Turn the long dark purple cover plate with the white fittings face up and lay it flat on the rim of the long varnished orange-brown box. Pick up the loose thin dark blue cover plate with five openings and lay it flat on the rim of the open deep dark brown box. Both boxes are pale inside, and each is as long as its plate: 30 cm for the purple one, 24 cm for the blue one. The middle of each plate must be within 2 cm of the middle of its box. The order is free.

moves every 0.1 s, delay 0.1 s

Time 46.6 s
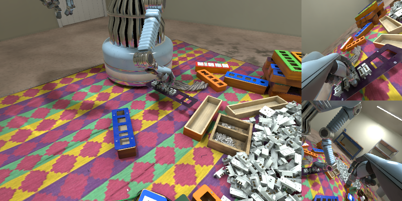C538 R418530420529595487592469477030t516566627i525612627m506612628r491562572l480560563e338453479 L518624443494600494433492427030t516433627i526386627m506386627r491436558l478438550e503528472

hold
L500502500
hold
L500501499
L501500495499501501500
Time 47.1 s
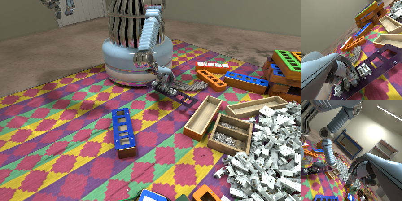C538 R418530420529595487592469477030t516566627i525612627m506612628r491562572l480560563e338453479 L518625443494600494433492426030t516433627i526386627m506386627r491436558l478438550e503528471

L502499490498503501500
L503499482495507502500e509499501
L505499474493510504500
L506498467492512505500
L505498462491514505500
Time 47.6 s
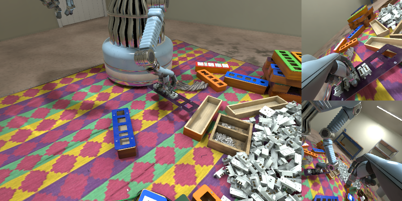C538 R418530420529595487592469477030t516566627i525612627m506612628r491562572l480560563e338453479 L520624433489598487425483436030t516433627i526386627m506386627r491436558l478438550e507528471

L505497461490514505500
L503496461490514505500
L501495462490515505500
L499494462490515505500
L498493463490514505500e516498498
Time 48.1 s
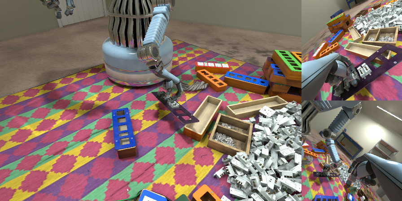C538 R418530420529595487592469477030t516566627i525612627m506612628r491562572l480560563e338453479 L520621411474593475413466463030t516433627i526386627m506386627r491436558l478438550e513527470

L496492464490514506500e517497497
L495492465490514506500
L494491466489514505500
L492491468490515505500
L491490469490515505500
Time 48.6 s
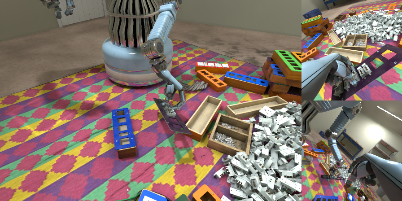C538 R418530420529595487592469477030t516566627i525612627m506612628r491562572l480560563e338453479 L516616389455583467412452499030t516433626i526386627m506386627r491436558l478438550e522525467

L489489471490514505500
L488489474490514506500
L486489476490514506500e516495497
L485489478490514505500
L485489480490514505500
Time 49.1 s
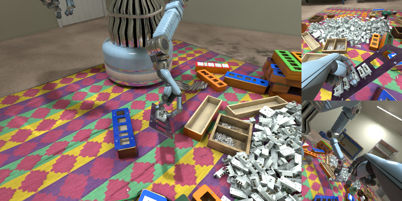C538 R418530420529595487592469477030t516566627i525612627m506612628r491562572l480560563e338453479 L509609376440573467420447528030t516433626i526386627m506386627r491436558l478438550e527524466

L484488482490514506500
L483488484490515506500
L482488487490515505500
L482488490490514505500
L482488492490514506500
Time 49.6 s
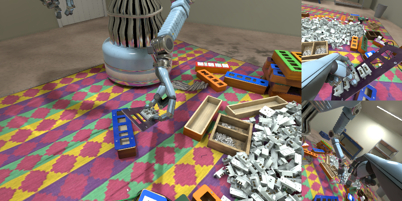C538 R418530420529595487592469477030t516566627i525612627m506612628r491562572l480560563e338453479 L497601366424559475440449561030t516433626i526386627m506386627r491436558l478438550e534521463

L481489495490514506500
R501501500 L481489498490514505500
R502501499 L481488501491514505500
R504501497 L480488503491515506500
R508500495 L480489505490515506500
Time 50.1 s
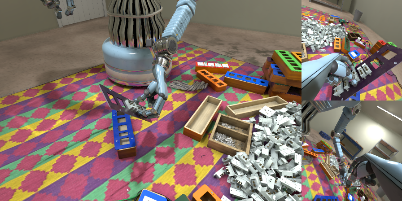C538 R419530419529595487592469477030t516566627i525612627m506612628r491562572l480560563e338453478 L486594366413547488465457583030t516433626i526386627m506386627r491436558l478438550e540517460

R512500493 L481490507490514505500
R515501490 L481490511490514505500
R518501488 L482490513490515506500
R520501487 L482491516491515506500
R521500486 L482490518491514506500
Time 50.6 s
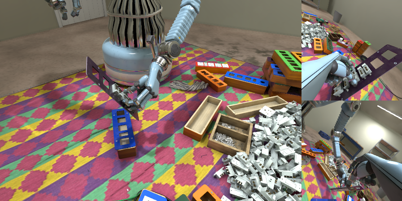C538 R427530414529595487592469477030t516566627i525612627m506612628r491562572l480560563e340455472 L476589372408538503491471595030t516433626i526386627m506386627r491436558l478438550e543516458

R521500486 L484492521491514505500
R521500487 L485492522490515505500e499500500
R520501487 L486493524490515506500
R519501487 L487493526491514506500
R516501489 L489495525492513505500
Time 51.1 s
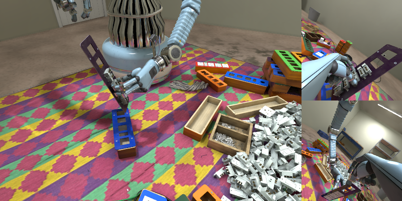C538 R439530406529595487592469477030t516566627i525612627m506612628r491562572l480560563e347459460 L467583387408531524522491597030t516433626i526386627m506386627r491436558l478438550e542516458

R513500492 L490495521493511504500
R509500495 L493497514495508503500
R506500497 L496498509497505502500
L498499504498503501500t502486498m500509499
L499500501
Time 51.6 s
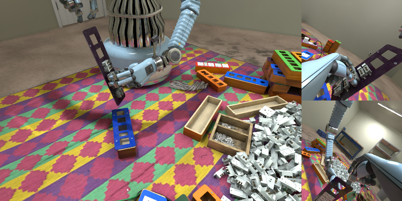C538 R443530403529595487592469477030t516566627i525612627m506612628r491563572l480560563e349460457 L463581395411529534535500594030t516433627i526386627m506386627r491436558l478438550e541516457

R500501500
hold
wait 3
L500499500
hold
hold
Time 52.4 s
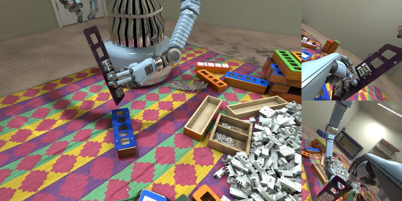C538 R443530403529595487592469477030t516566627i525612627m506612628r491563572l480560563e349460457 L463581395411529534536501593030t516433627i526386627m506386628r491436558l478438550e541516457

hold
R501503500
R502507500t500502502i500495500m500495500
R502512499t500505499
R503515498t500508500i500498500m500498499r500501498l500500499
R504516498t500502498i500499500m500499500r500501500l501500500
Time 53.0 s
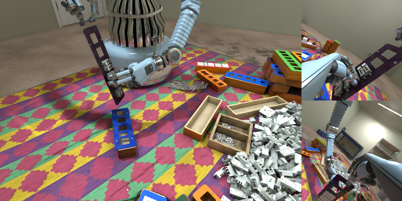C538 R444533403529595487592469477024t516568628i526609627m506608628r491563572l480560563e350462456 L463581395411529534536501593030t516433627i526386627m506386628r491436558l478438550e541516457

R504515499t500504500i500498499m500497499r500500498l501500499
R503511499t500506499i499495499m500495499r499500496l501500496
R502507499t500508499i499495499m500495499
R501504500t500495500i500501501m500502501r500500502l500500502
Rt500493500i501503501r500500503l500500502
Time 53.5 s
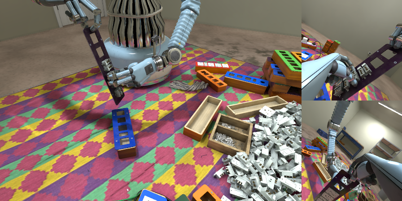C538 R446539402529595487592469477009t516578627i525604626m506604626r491563568l479561559e353467455 L463581395411529534536501593030t516433627i526386627m506386628r491436558l478438550e541516457

Rt500491501l501500502
Rt500501500i500496500m500495500r500501501l501500501
Rt500508499i500495500m500495500
Rt500509499i500495500m500495500
Rt500505499i500495500m500495500
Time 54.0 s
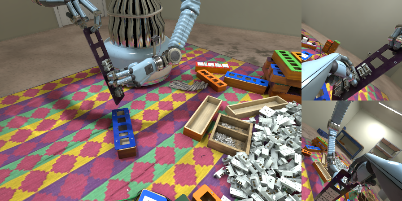C538 R446540402529595487592469477013t516574627i525603627m506603627r491563571l479560562e353468455 L463581395411529534536501593030t516433627i526386627m506386628r491436558l478438550e541516457

Rt500498500i500495500m500495500
Rt500506498i500495500m500495500
Rt500502500i500495500m500495500
Rt500497500i500496500
Rt500497500i499497498m500497498r499500498l501500499
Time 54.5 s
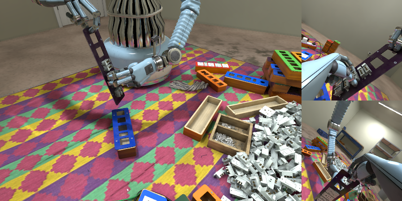C538 R446540402529595487592469477000t516580626i526596628m506596628r491563571l479560563e353468455 L463581395411529534536501593030t516433627i526386627m506386628r491436558l478438550e541516457

Rt501507497i498494497m500494496r499499496l501500496
Rt502516494i498492497m499492496
Rr500500496l501500496 L501501500
Rt502513493r500500496l501500497
Rm500492497r500500496l501500497
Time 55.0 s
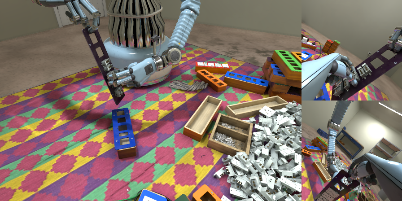C538 R446540402529595487592469477000t516579625i525593626m506594626r490562567l479561559e353468455 L463581395411529534536501593030t516433627i526386627m506386628r491436558l478438550e541516457

R500501500500500501500i498492497r500500496l501500497
Rr500500496l500500497
Lt501489498i499508498m500507498
Rt501510496r499501497l500501497 Lt500496500i500503500m500503500
R499500500 Lt500501500i500499500m500499500
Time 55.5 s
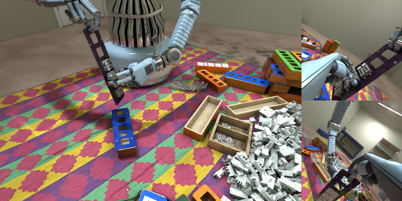C538 R446540402529595487592469477000t517580623i526595626m506595626r491562562l479561554e353468455 L463581395411529534536501593031t516433627i526386627m506386628r491436558l478438550e541516457

Lt500503500i500497500m500497500
Rm499490496r500502498l500501498 Lt500505500i500495500m500495500
Lt500507501i500494500m500495500r500499504l501501505
Lt500505501i500498500m500498500r500501505l501501504
Lr500502510l501501508
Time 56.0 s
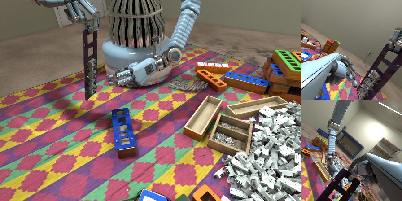C538 R446540402528595487592469477000t517582622i526595627m506594627r491564558l478563551e353468455 L463581395411529534535501593041t516439627i526381628m506381628r491435559l478438551e541516457

Rt501508497i497489496r499501499 Lr500500506l501500503
Lr499499505l501500502
Lr500500503l501500502
R500501501500502500500 L503500500500499500500t500499500r500500503
R500500501501504500500 L506499499499498500500l501500502
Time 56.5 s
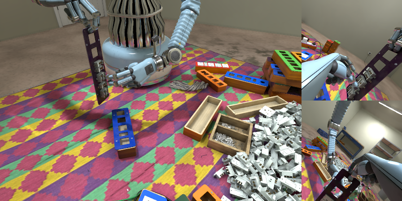C538 R446540402528595487592469477000t517582623i525595627m506594626r490564557l478563551e353467455 L463581395411529534536501593044t516441628i526381627m506380628r490436568l479439558e541516457

R500500500502507499500 L510497498498496500500r500500502l501500502
R500500500503510498500 L512496500497494501500t500497499i500505500m500505499l501500503
R500500501504514498500 L510496503496491501500
R500500500504517498500 L507496507496490501500t500497499
R500500500505518497500 L507497511496489502500l501500500
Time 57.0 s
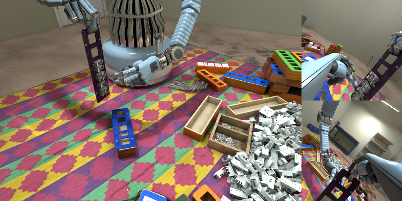C538 R446540402528595487587469461000t517582623i525595627m506594626r490564557l478563551e350471460 L468579394408530524526505596038t516439627i526385627m506384627r491437571l479439562e543516463

R500500500505519497500 L507498512496488502500t500495500i500504500m500504500r500500497l501500497
R500501501505519497500 L507498511497488502500t500499500i500500499m500501500r499500500l501500500
R500501501505519497500t500508497i498489496 L507497510497488502500t500496500i500503500m500504501r500500501
R500500500505520497500 L506498510496488502500m500501500r500500501l500500501
R500500500505520498500 L504498510496488502500m500502500l500500501
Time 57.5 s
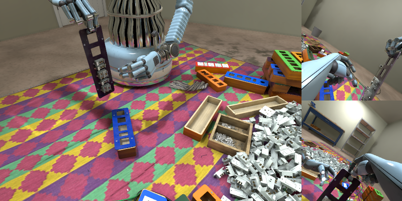C538 R446540402528595487563472427000t517581623i525594627m506594626r490564557l478563551e350488476 L472576399404528498502513599029t516434627i526388627m506388627r491437572l480439562e536518484

R501501500505519498500 L503499510497488502500
R501500501505518497500 L503499510497488502500
R500500501504517497500 L501501511497489502500l501500500
R500500500504515498500 L498502511497491502500
R501501500503511499500 L498503510498494501500
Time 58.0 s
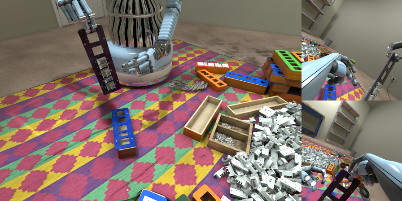C538 R446540402528595487535477409000t516581623i526594627m506594626r490564557l478563551e356500484 L474575403406525478482518597026t516432627i526389627m506389627r491437571l479440563e527519494

R501500500501506499500e506507500 L498502507499496500500
R501500500500503500500 L499502504
R500500500500501500500
hold
hold
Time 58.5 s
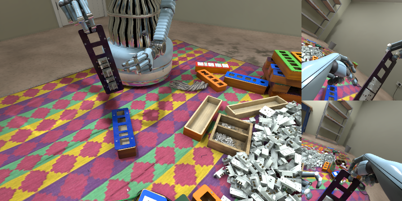C538 R446540402528595486524479405000t516581623i526594627m506594626r490564557l478563551e359504485 L473576406407524471475520595026t516432627i526389627m506389627r491437571l479440563e522519498

hold
Le511499494
L500500500e519498489
L500501500e520498487
Rt500508497i497490495m500490496 Le519498486
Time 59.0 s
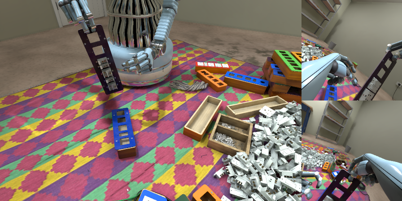C538 R446540402528595486524479405000t516581623i526594627m506594626r490564557l478563551e359504485 L473576406407523471475520595026t516432627i526389627m506389627r491437571l479440563e526519495

Le518498484
Le516498485
L498501501501500501500
L496502503504499503500
R500500500 L493502506508498504500
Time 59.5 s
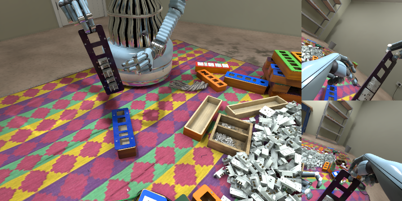C538 R446540402528595486524479405000t516581623i525594626m506594626r490564557l478563551e359504485 L473576406407523471475519595026t516432627i526390627m506389627r491437571l479440563e534518488

L490503508510498505500
L489503509511497506500
L488504509512497506500t500499501i500504500m500504500
L489503506510498505500t500496500
L490503502506499503500t500494500m500502499r500500499l501500499
